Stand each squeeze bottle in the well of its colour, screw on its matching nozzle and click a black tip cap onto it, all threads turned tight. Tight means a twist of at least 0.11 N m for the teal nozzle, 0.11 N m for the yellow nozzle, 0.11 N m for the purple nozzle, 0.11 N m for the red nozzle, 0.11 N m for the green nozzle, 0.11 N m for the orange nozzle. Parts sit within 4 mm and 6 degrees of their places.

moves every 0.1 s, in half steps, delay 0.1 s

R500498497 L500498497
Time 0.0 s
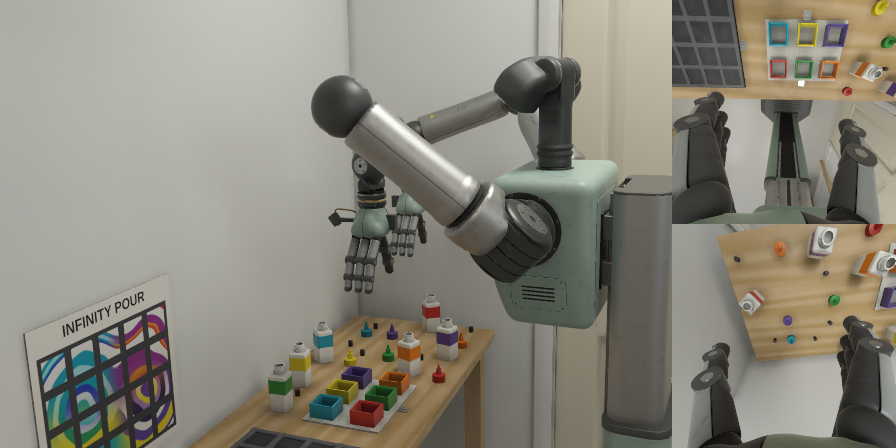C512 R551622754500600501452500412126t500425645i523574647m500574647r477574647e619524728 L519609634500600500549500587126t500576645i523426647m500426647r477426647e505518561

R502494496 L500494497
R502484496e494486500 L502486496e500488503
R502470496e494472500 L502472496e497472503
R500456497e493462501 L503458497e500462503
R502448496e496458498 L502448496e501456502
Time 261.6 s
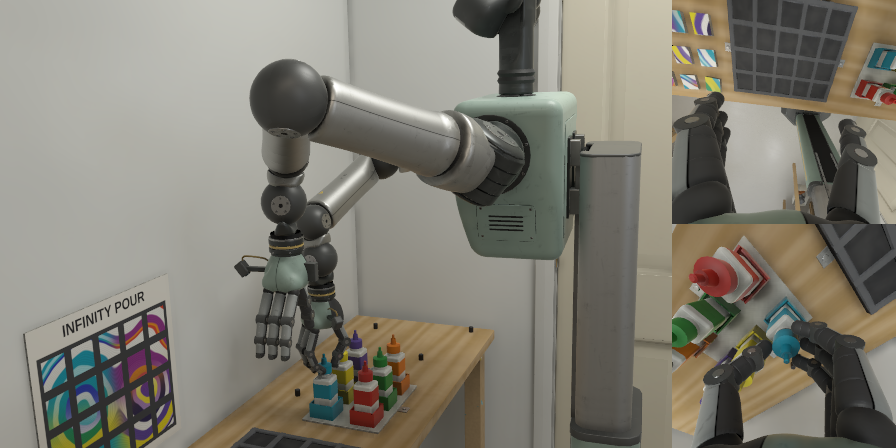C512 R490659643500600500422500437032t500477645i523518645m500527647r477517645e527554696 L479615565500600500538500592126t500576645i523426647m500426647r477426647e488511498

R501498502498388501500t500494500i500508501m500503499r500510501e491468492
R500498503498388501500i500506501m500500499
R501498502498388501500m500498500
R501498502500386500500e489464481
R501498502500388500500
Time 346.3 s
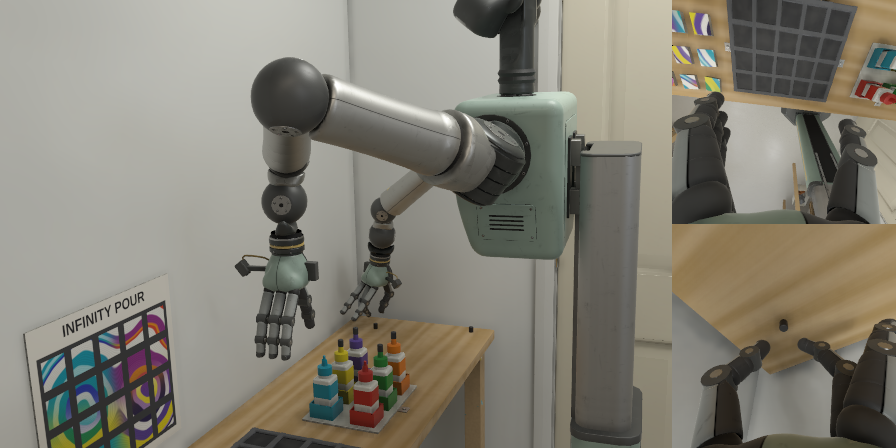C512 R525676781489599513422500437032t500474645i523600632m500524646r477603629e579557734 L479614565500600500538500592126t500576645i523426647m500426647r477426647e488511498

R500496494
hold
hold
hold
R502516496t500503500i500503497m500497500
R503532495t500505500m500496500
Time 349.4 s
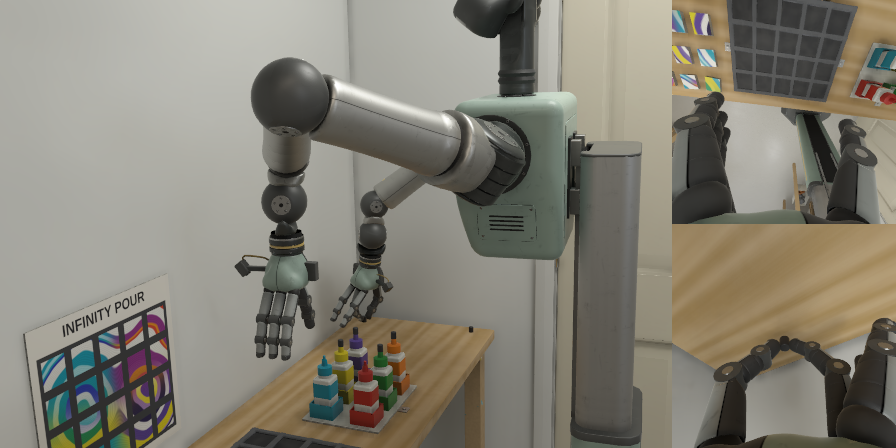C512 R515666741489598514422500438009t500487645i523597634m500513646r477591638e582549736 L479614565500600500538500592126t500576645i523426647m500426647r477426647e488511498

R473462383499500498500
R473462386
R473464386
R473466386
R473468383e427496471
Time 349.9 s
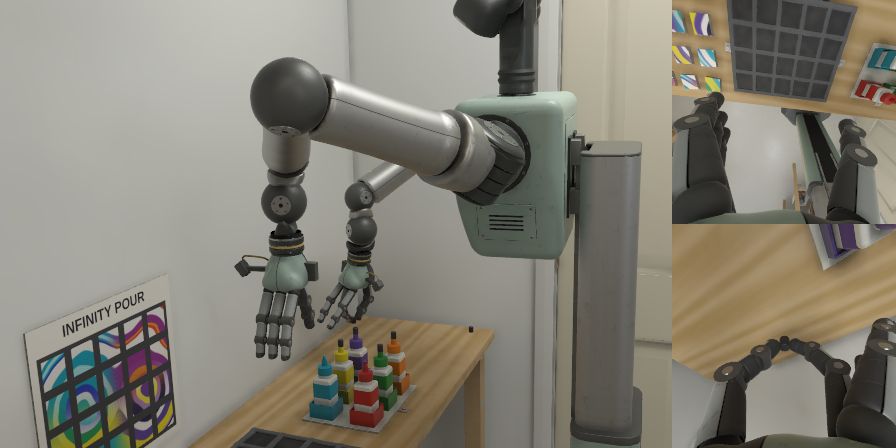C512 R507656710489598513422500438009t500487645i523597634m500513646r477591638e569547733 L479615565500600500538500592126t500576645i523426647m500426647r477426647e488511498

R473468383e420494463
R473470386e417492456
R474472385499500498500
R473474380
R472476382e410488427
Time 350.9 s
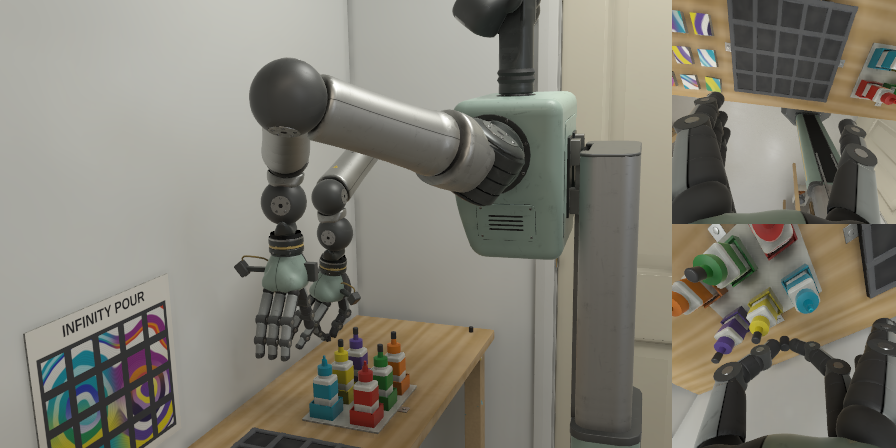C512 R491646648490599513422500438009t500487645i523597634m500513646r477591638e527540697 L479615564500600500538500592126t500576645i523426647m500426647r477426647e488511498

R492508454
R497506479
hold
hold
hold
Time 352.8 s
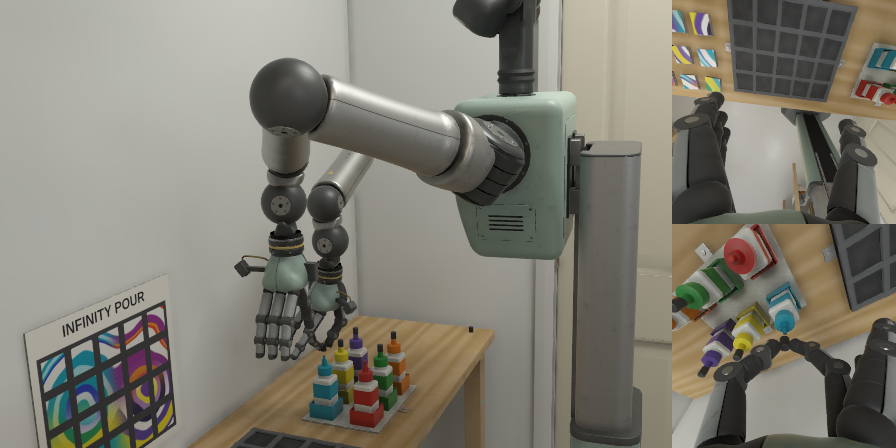C512 R490648642490599513422500437009t500487645i523597634m500513646r477591638e524542692 L479615565500600500538500592126t500576645i523426647m500426647r477426647e488511498

R501510502
R503510500
R503508500
R503508500
R503508500t500504498i500499501m500496499
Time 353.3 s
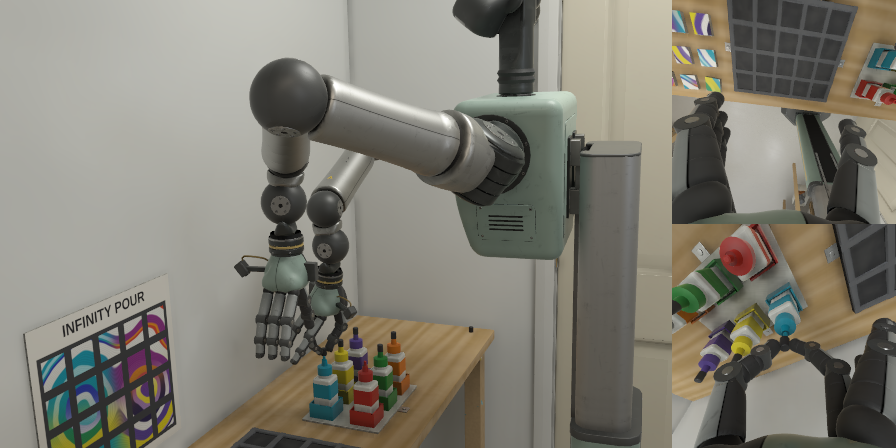C512 R490650643489599513422500437008t500487645i523597634m500513646r477591638e524544691 L479615565500600500538500592126t500576645i523426647m500426647r477426647e488511498

R504510502
R503508500
hold
hold
hold
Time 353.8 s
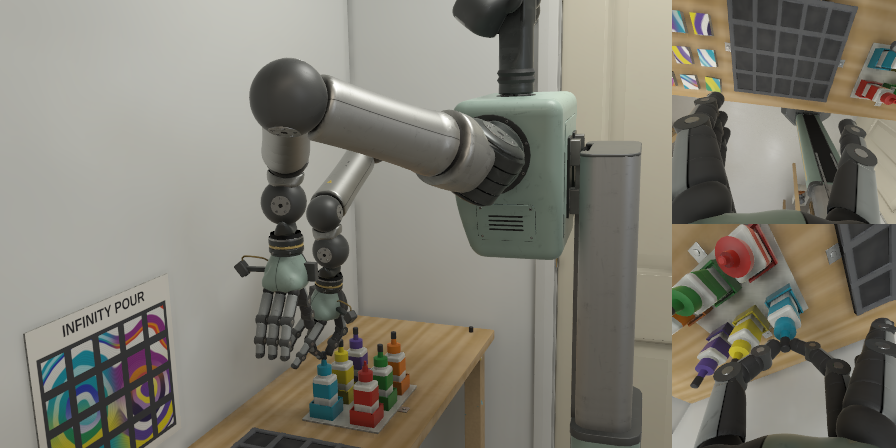C512 R490652642490599513422500437009t500487644i523596635m500514647r477591638e524545691 L479615565500600500538500592126t500576645i523426647m500426647r477426647e488511498

R503488503
R503476503
R503472500
R503476500
R504486502
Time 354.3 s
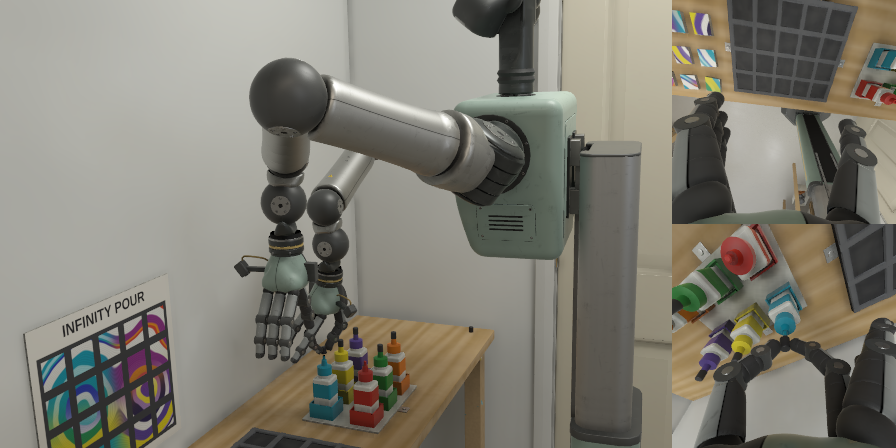C512 R490648642489599513422500437009t500487644i523596635m500514647r477591638e524542692 L479615565500600500538500592126t500576645i523426647m500426647r477426647e488511498

hold
R501498502
hold
hold
hold
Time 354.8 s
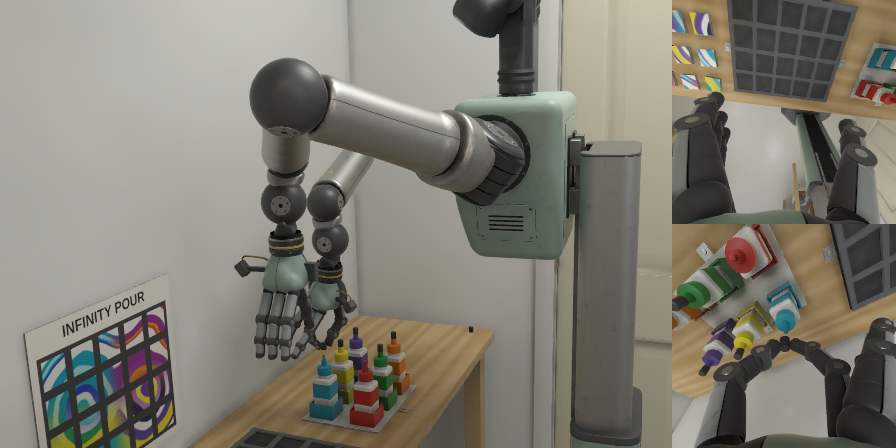C512 R490647643490599513422500437009t500487644i523596635m500514647r477591638e524542692 L479615565500600500538500592126t500576645i523426647m500426647r477426647e488511498

R502502499
R500506500
R500510500
R501512502
R503512500
R503510500
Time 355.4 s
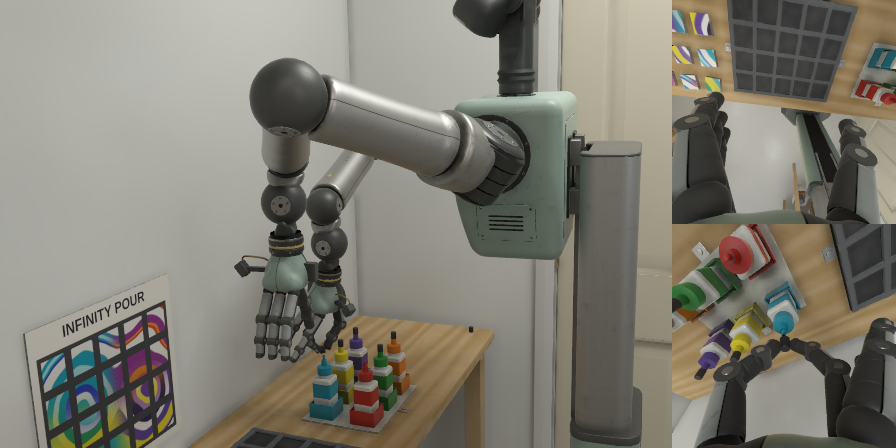C512 R489649642490599513422500437009t500487644i523596635m500514647r477591638e524544691 L479615565500600500538500592126t500576645i523426647m500426647r477426647e488511498

R504508502
R504508502t500503499m500494498
R503508500
R501506502
hold
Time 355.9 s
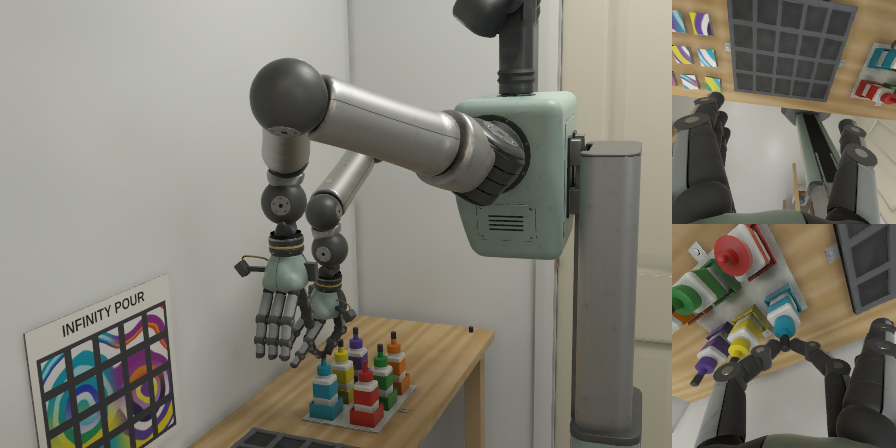C512 R490652642490599513422500437009t500487644i523596635m500514647r477591638e524546691 L479615565500600500538500592126t500576645i523426647m500426647r477426647e488511498

R503500500
hold
hold
hold
R503500500498502501500t500501500m500497499
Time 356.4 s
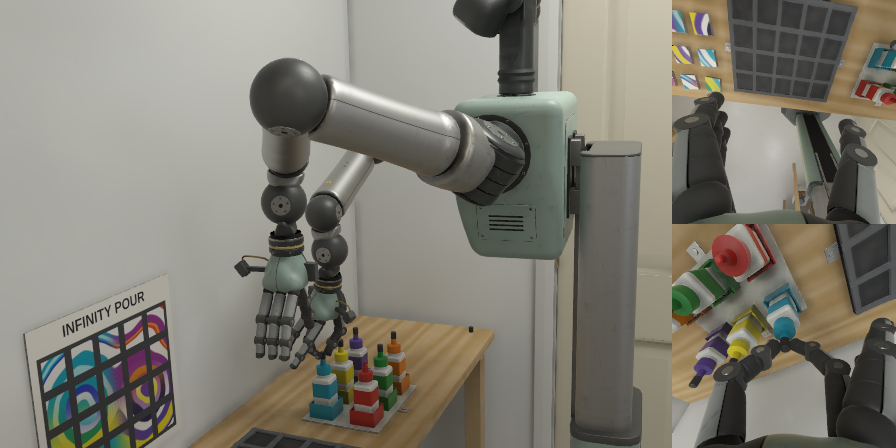C512 R490652642489599513422500437009t500487644i523596635m500514647r477591638e524546691 L479615565500600500538500592126t500576645i523426647m500426647r477426647e488511498

Rt500499500m500499500
Rm500501500
R503500503500498500500
R503498503t500499500m500502500e496494493
R501496502
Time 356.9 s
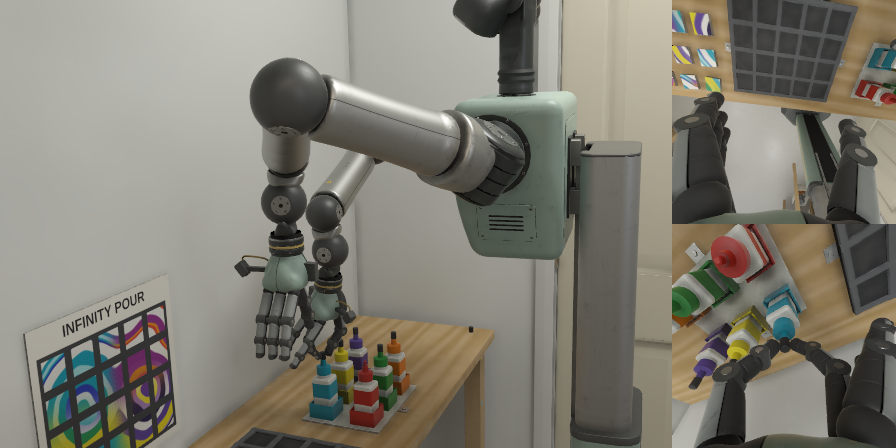C512 R490652642489599512422499438011t500486645i523596635m500515647r477591638e524546691 L479615565500600500538500592126t500576645i523426647m500426647r477426647e488511498

R503488500t500494500m500505500r500501500
R504482502t500491500i500503497m500507500r500506496
R504480502i500505496m500506500r500508494
R500478500r500508494
R489482494493500495500r500506495
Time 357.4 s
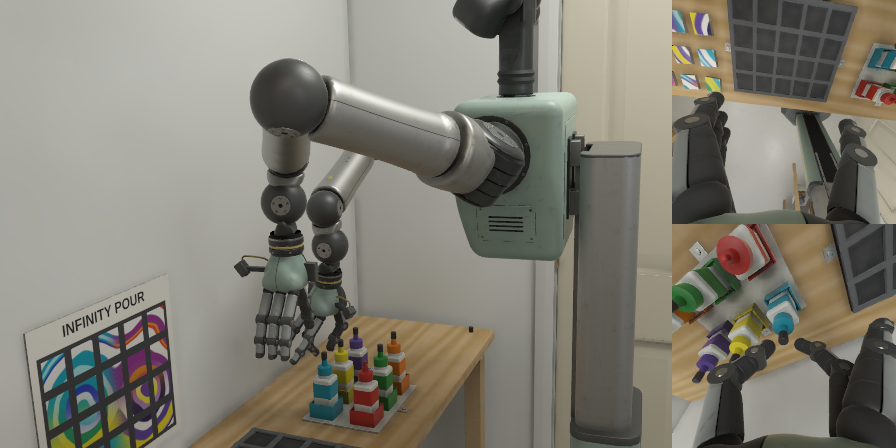C512 R490649642489599512422499437025t500478645i523597634m500521647r477597634e524543692 L479615565500600500538500592126t500576645i523426647m500426647r477426647e488511498

R478490487487500488500i500504496
R475498487483500486500i500503497r500502498
R480502489484500488500
R490502495491500492500i500504496
Ri500504496
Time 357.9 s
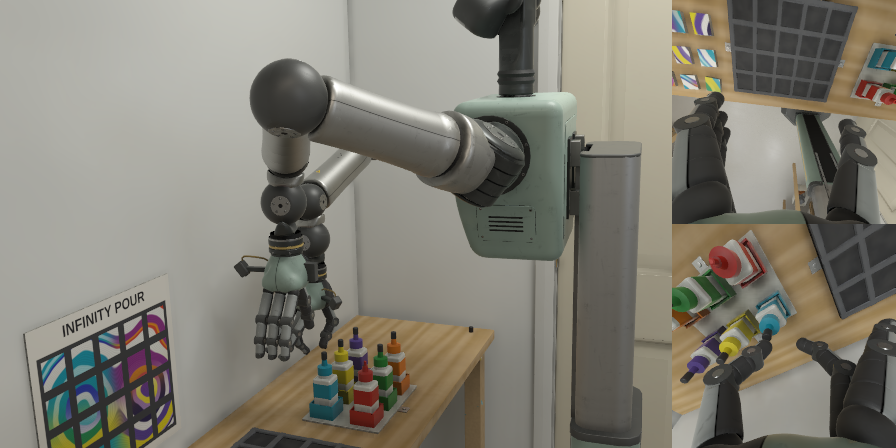C512 R484648639499600501422500438028t500477645i523599632m500522647r477602630e524544692 L479615565500600500538500592126t500576645i523426647m500426647r477426647e488511498

hold
hold
hold
hold
hold
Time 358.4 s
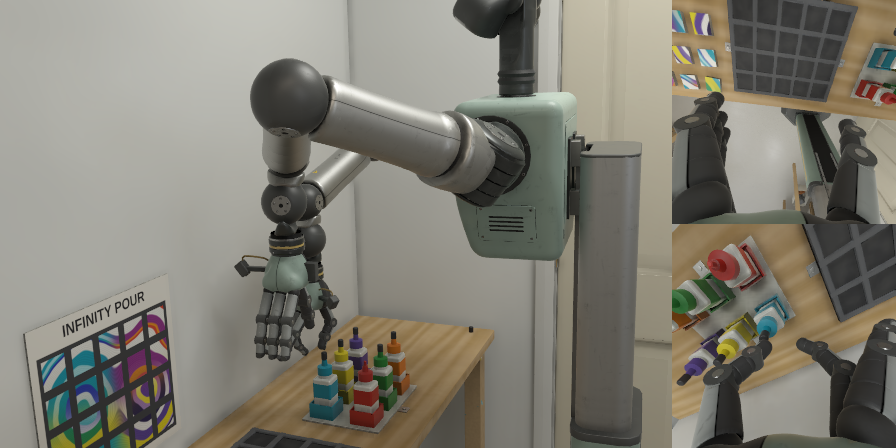C512 R484648639500600500422500437028t500477645i523599632m500522647r477602629e524544692 L479615565500600500538500592126t500576645i523426647m500426647r477426647e488511498

R506502500
R508506501499500498500
R507510502
R504510502
R503510500
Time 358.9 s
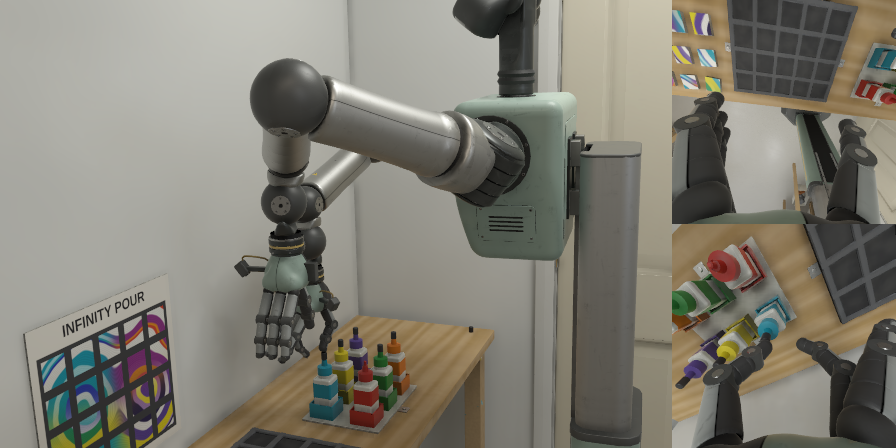C512 R485649639500600500422500437027t500477644i523599632m500522647r477602629e524545692 L479614565500600500538500592126t500576645i523426647m500426647r477426647e488511498

R503514500t500499501
R503518500
R503520500
R504524502t500498502
R504526502t500497502
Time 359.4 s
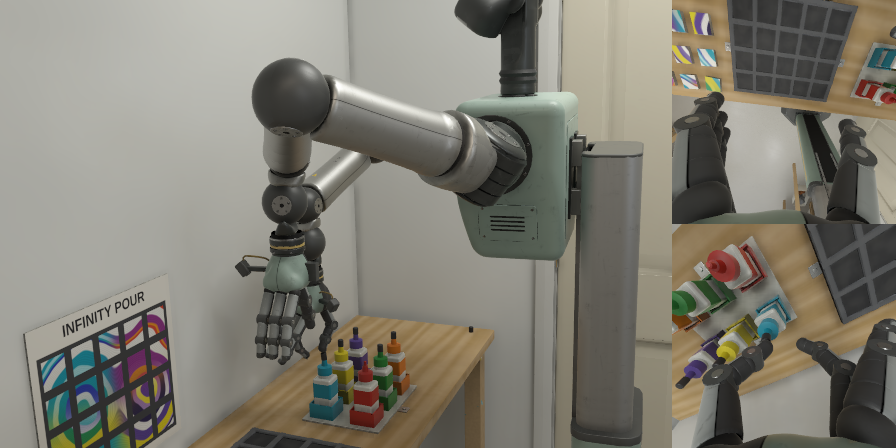C512 R485649639501600501422501437027t500478644i523599632m500522647r477602629e523546691 L479615564500600500538500592126t500576645i523426647m500426647r477426647e488511498

hold
hold
Rt500497503
Rt500496503
hold
R504514502
